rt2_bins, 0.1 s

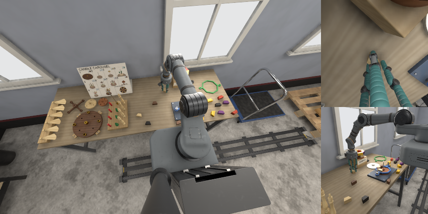R 663 2 31, -1 0 -100, -15 -99 0, 38. Base. Camera 3 159 937, 46 -7 -89, -16 -99 0

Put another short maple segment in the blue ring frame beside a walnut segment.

0 128 128 131 128 128 128 255 128 128 128
